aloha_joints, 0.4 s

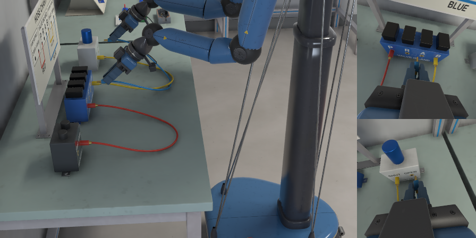R joints 20 1 96 18 -53 -26, 584 -343 99, 73 0 -68, 0 -100 1, 13. L joints -30 5 90 -26 -55 36, 584 22 98, 73 0 -68, 0 -100 0, 13. Torso joints 801. Base. Camera 404 1661 914, -3 -86 -52, -100 5 -2
[-0.516, 0.093, 1.574, -0.454, -0.967, 0.636, 0.14, 0.355, 0.016, 1.669, 0.319, -0.922, -0.448, 0.14, 0.801, 0.000, 0.000, 0.000]

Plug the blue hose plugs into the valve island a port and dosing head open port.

[-0.517, 0.108, 1.553, -0.456, -0.959, 0.640, 0.00, 0.353, 0.026, 1.653, 0.319, -0.917, -0.448, 0.00, 0.801, 0.000, 0.000, 0.000]
